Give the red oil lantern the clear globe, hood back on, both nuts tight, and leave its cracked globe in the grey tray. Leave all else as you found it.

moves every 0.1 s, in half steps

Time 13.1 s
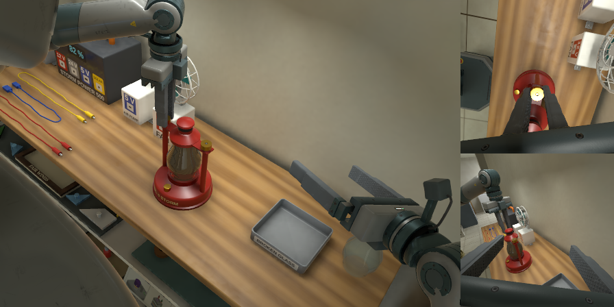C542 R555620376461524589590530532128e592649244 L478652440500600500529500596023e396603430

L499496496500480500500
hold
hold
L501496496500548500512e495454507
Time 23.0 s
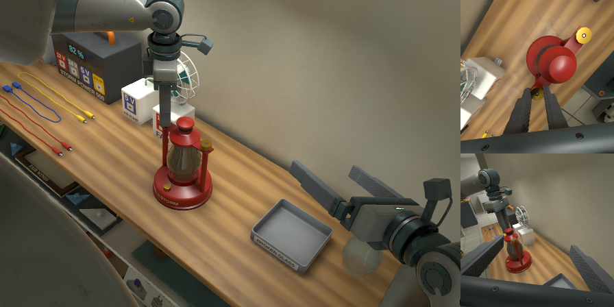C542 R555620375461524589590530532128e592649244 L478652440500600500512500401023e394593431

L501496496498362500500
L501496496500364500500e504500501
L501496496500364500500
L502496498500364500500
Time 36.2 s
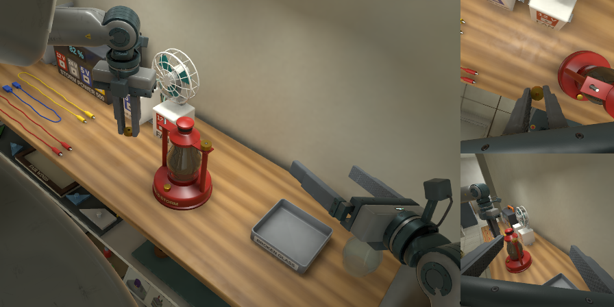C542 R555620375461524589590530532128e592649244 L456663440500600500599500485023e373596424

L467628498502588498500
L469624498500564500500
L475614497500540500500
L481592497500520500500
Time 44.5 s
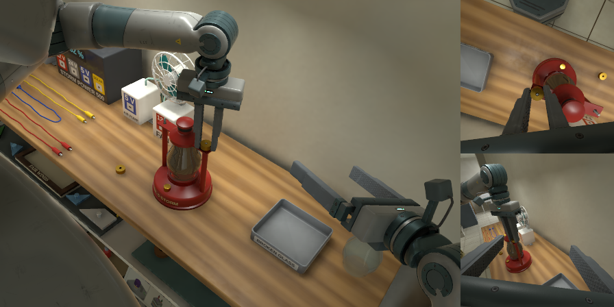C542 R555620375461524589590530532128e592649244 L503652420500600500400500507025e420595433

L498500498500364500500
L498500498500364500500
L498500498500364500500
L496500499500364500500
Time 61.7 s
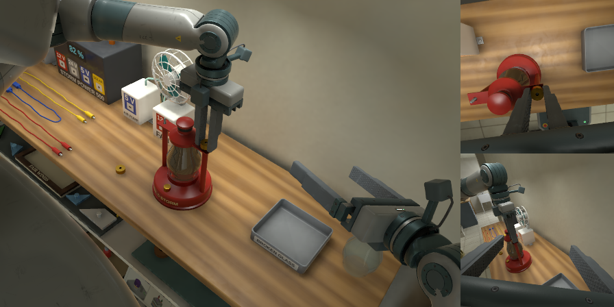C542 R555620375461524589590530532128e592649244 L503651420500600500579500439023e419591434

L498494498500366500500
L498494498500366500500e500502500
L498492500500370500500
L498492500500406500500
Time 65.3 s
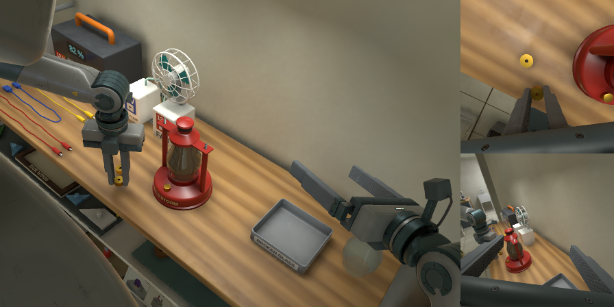C542 R555620376461524589590530532128e592649244 L451693424500600500600500497023e369601421

L500538498
L499520496
hold
hold
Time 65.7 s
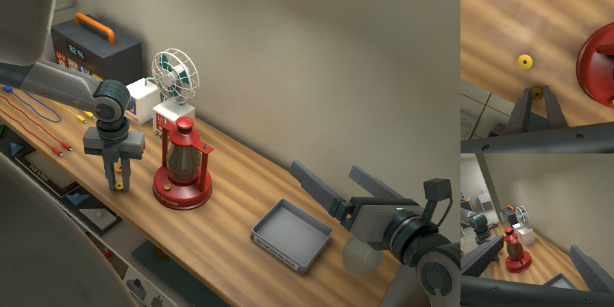C542 R555620375461524589590530532128e592649244 L451697424500600500600500496023e370604421

L500500498500500500517
hold
hold
hold
L500496498
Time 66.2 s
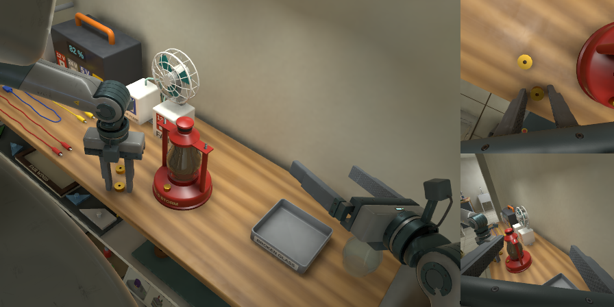C542 R555620375461524589590530532128e592649244 L451697424500600500600500496040e370604421

L500488498
L502478498500502498500
L504456497502504498500
L508434499506508497500
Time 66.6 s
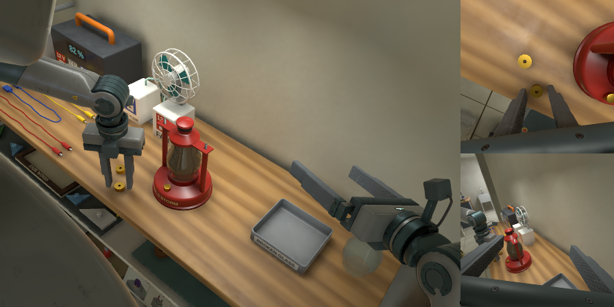C542 R555620375461524589590530532128e592649244 L452692424501600501600499495040e369602421

L516408499509516494500
L524388499513522493516
L531374502515526493500e501458508
L537368501517528493500e506456511
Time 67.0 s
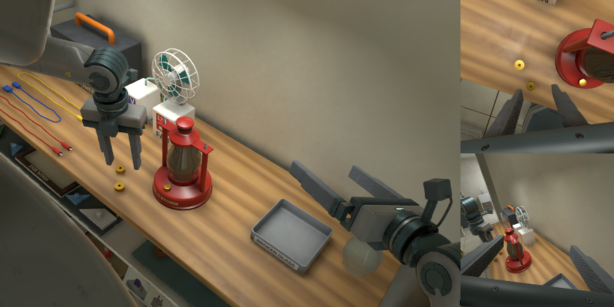C542 R555620375461524589590530532128e592649244 L456672425506599508598496481056e368596421

L541366500519528492500e515456514
L543366500519530492500
L547372501519530492500
L551380503519530494500
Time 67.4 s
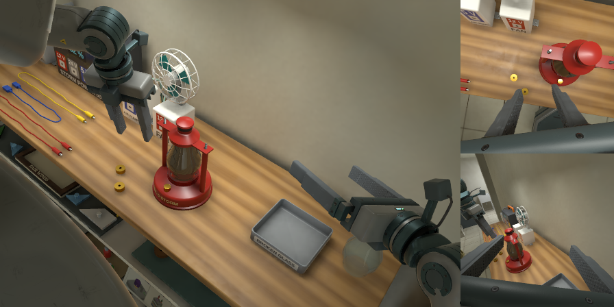C542 R555620375461524589590530532128e592649244 L464649425513597518593495463056e371589423

L568402504519528494500
L582424505521528494500
L594454505520526496500
L593474507518522497500e589496528
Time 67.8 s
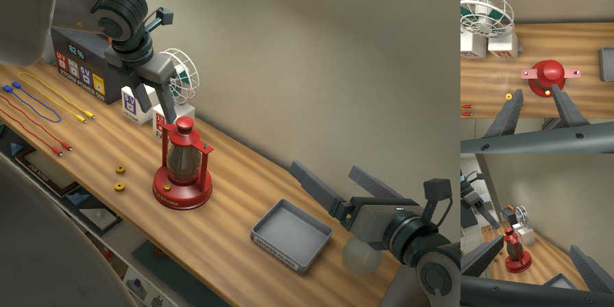C542 R555620375461524589590530532128e592649244 L477637426519594527586497449056e382585428

L576490504514516497500e573500521
L553496502510510498500e547498513
L528498499506506499500e526500507
L510498498
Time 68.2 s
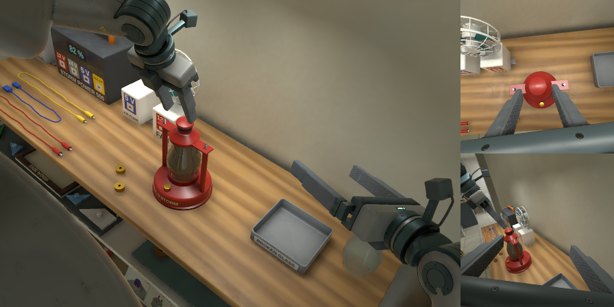C542 R555620375461524589590530532128e591648244 L488636427522592531581500442056e393585431

hold
hold
hold
L500506502
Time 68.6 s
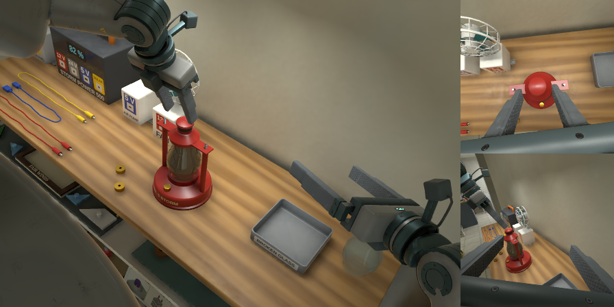C542 R555620375461524589590530532128e591648244 L488636427522592531581500442056e393585431

L503514504
L505526507500500498500
L508532511
L508538513502500498500
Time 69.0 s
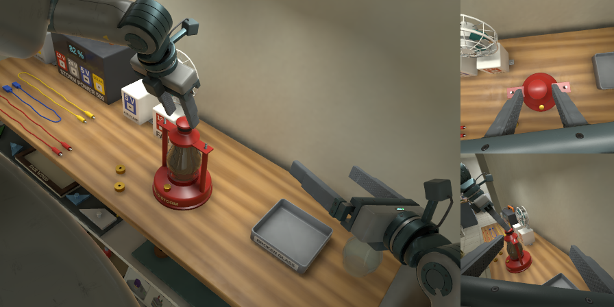C542 R555620375461524589590530532128e591648244 L489640429523592531581500442056e393587431

L510538510
L508532509
L505524507
L503514504
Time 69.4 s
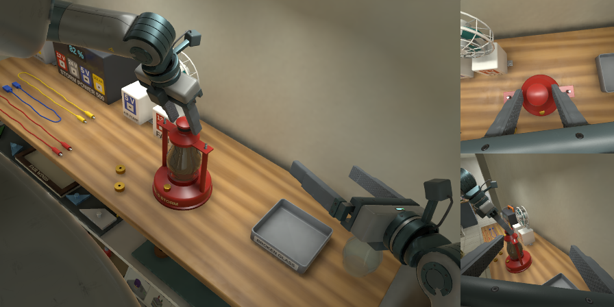C542 R555620375461524589590530532128e591648244 L491647431523592532581500442056e393591431

L502508502
hold
hold
hold
R489502506498500498500 L500498498500500500460
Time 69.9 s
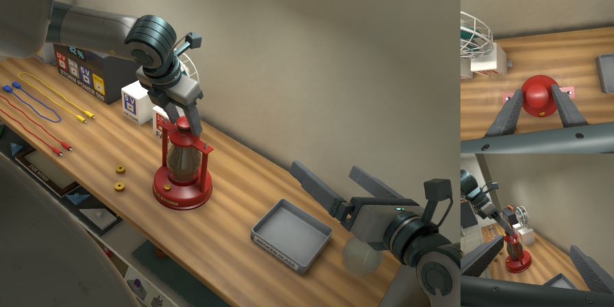C542 R555620375461524589590530532128e591648244 L491648431523592532581500442056e393591431

R477506517493502495500 L498498498500500500460
R453514533486502490500 L498492498500500500460
R436520547479502488466 L498486498500500500490
R416526561472504483500 L500472498500500500490
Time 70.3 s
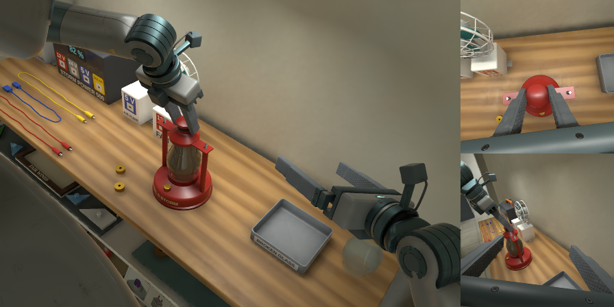C542 R548623381462532587591528529117e591649254 L491647431523592532581500442040e393591431

R403530571468504482460 L498462498500500500490
R394532577466504480478 L494452501
R394532577465504478500 L487450505500498500500
R394532575465506478500 L468454514500494500500
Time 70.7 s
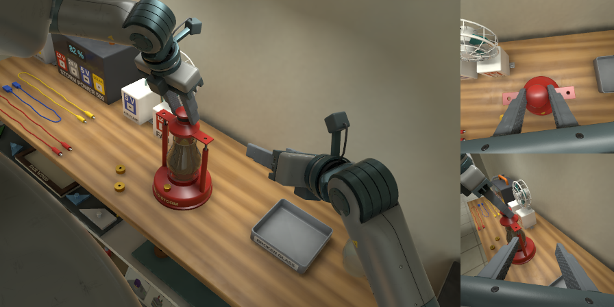C542 R533628393468551580595524522072e586646285 L491641432523592532581500442040e393588431

R396532573467506478500 L448462524500492500500e451478489
R396532573467504478500 L420474538500488500500e421480478
R396532573467504478500 L399482547502484500500e405484469
R398532572466504480500 L388490554502482500500e395492461
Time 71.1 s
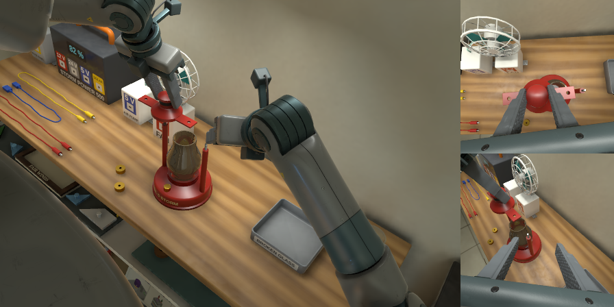C542 R511635409480572566598513515072e572636315 L478635439521592533585500448040e380584428

R401534569468506480500 L382494557500482500500e396494454
R414532561470504481500e418420607 L381492559500482500500e397492448
R430532550474504482500e433422586 L382494557500482500500e403490447
R453526533481502487500e454438558 L392494551502482502500
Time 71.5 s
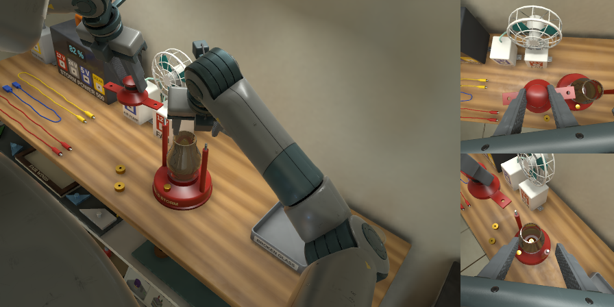C542 R495642421492585551599503511072e556623335 L456634450518592535590499457040e361582419

R471522520488502492500e468462535 L407494544502484502500
R487512507e487478517 L431492533500488502500
L453494521500492500500
L476496511
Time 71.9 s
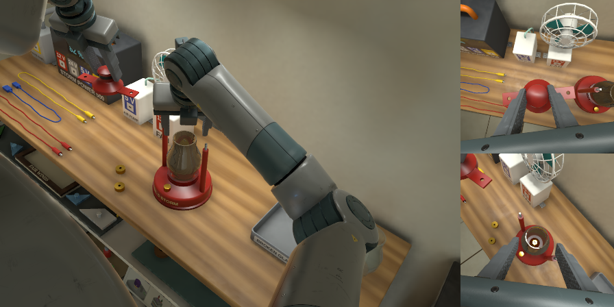C542 R491645423496588547600500509072e553618340 L442634457514592536594499465040e351581412

hold
R500498498500500500500
hold
hold
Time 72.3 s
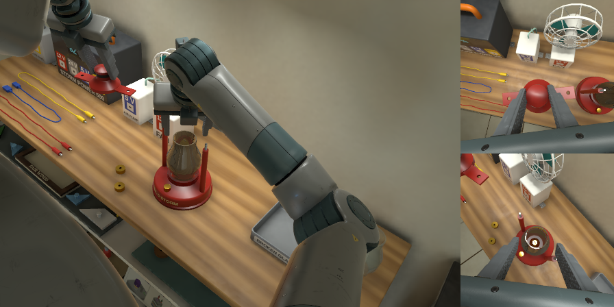C542 R491645424496588547600500509072e553618340 L441634457514592537594499465040e350581411

hold
hold
R501496494 L503496493
R501494494
L503496495
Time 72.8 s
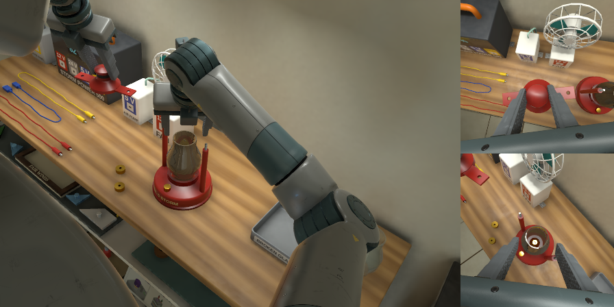C542 R491645423496588547600500509072e553618340 L441634457514592537594499466040e350581411

hold
hold
hold
R498506500
R497518507
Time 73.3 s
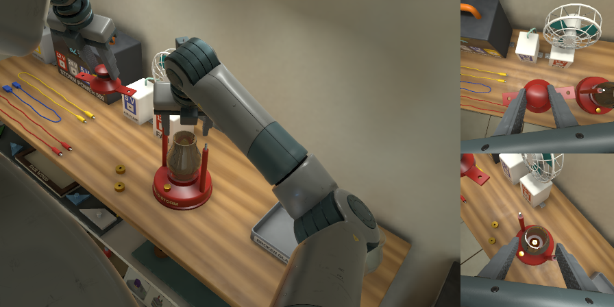C542 R491645423496588547600500509072e553618340 L442634457514592537594499465040e350581411

R497534515
R498544521
R497552525
R497552525500500502500
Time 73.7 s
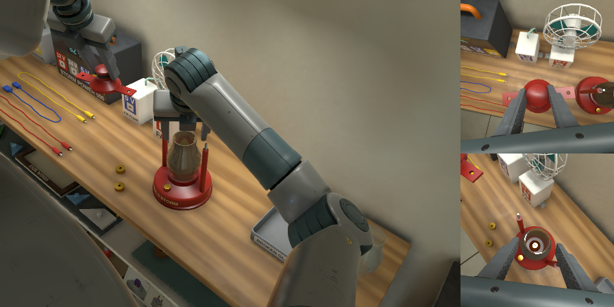C542 R491652427496589546600500509072e551621339 L441634457514592537594499466040e350581411

R498544521
R499534514
R500522508
R499512504
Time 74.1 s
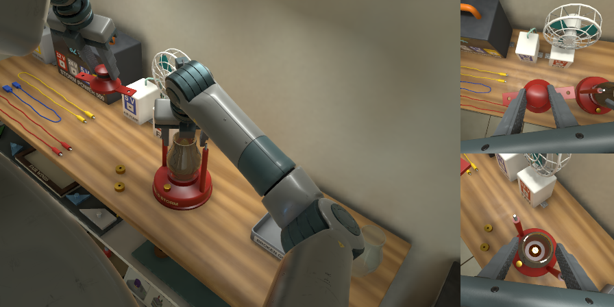C542 R490660431495589546600501509072e549624339 L442634457514592537594499466040e350581411

R500504500
hold
hold
hold
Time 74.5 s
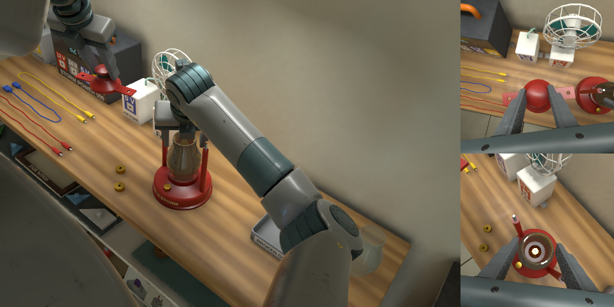C542 R490661431495588546600501509072e548624339 L441634457514592537594499465040e350581411

R500498498500500500479
hold
hold
hold
R501492496
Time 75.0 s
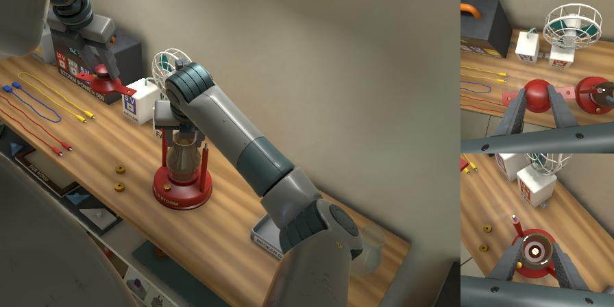C542 R490661432495589546600501510055e548624339 L441634457514592537594499465040e350581411

R501486496
R502472498
R500458498
R499442496
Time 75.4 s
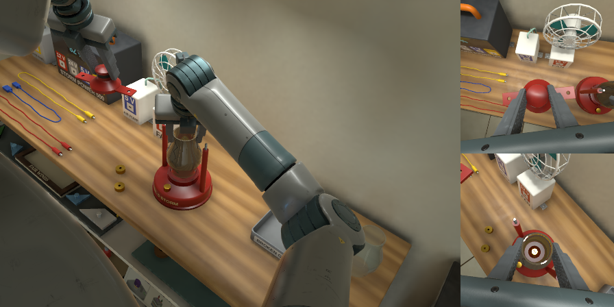C542 R490656432495589546600501509055e549622340 L442634457514592537594499465040e350581411

R499426496
R499412496
R500400498
R501396496e508422521
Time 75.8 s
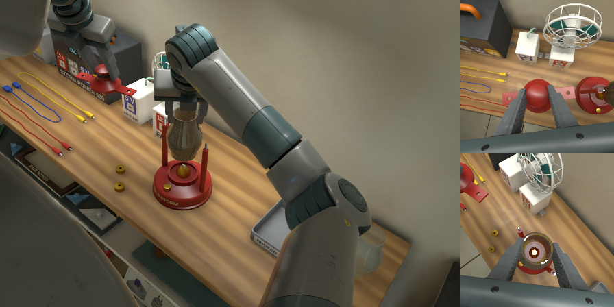C542 R490640432495589546600501510055e549613343 L442634457514592537594499466040e350581411

R507396495e512418518
R518404488500504500500e516426511
R531416482500506500500e529426503 L501496496
R548430475500508500500e543434492
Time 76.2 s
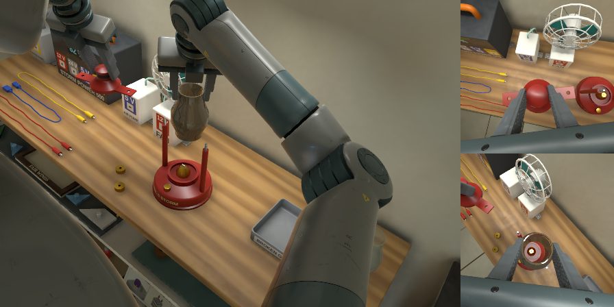C542 R494624430496589546600500507055e552600345 L441634457514592537594499466040e350581411

R567444465500510500500e557452479
R585462455500512500500
R600482449498516500500
R609502443498518500500
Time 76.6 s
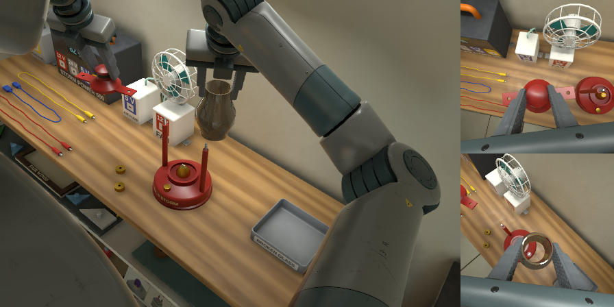C542 R509619422500589546600501499055e564594340 L442634457514592537594499465040e350581411

R613522442498518500500
R611538442500518498500
R605552444500518498500
R600566447500518500500
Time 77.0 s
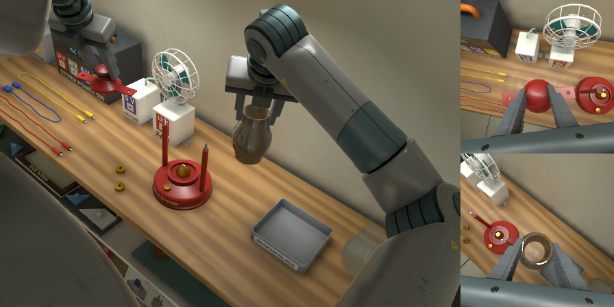C542 R529626413505589546599500488055e578600328 L442634457514592537594499465040e350581411

R596578449500518500500
R592588450500520500500
R590594450500518498500e539568426
R585590454500518500500
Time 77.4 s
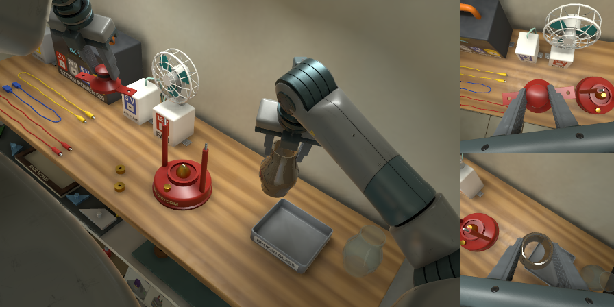C542 R546642405511589545597500476055e588611314 L442634457514592537594499465040e350581411

R577584457500516500500
R564574463500514500500
R553562470500512498500
R538548477500510498500
